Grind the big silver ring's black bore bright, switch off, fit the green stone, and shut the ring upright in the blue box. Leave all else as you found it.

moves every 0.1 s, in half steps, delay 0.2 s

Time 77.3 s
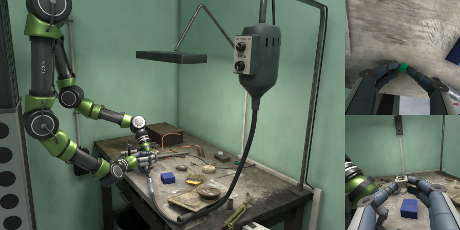C514 R474626556585494552552501415015t500484645i512516646m488516646e385566480 L463658581500600500558500418018t500518645i512483646m488483647e375566592

hold
Lt500496500i500505500m500505500
Lt500496500i500505500m500505500
Lt500496500i500505500m500505500
Lt500501500i500501500m500505500
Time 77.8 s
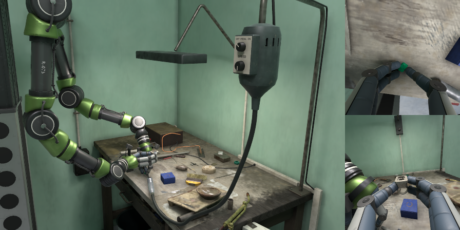C514 R474626556585494552552501415015t500484645i512516646m488516646e385566480 L463658581500600500557500418008t500513645i512489647m488489647e375566592

Lm500505500
Lt500497499i500503499m500501499
Lt500493498i500505498m500502498
Lm500501499
Lm500501499
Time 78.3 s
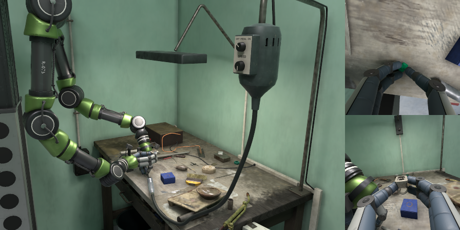C514 R474626556585494552552501415015t500484645i512516646m488516646e385566480 L463658581500600500557500418003t500512645i512490647m488494646e375566592

Li500505498
L497498501m500501499
L497496501t500497499
L497492501
L498484499
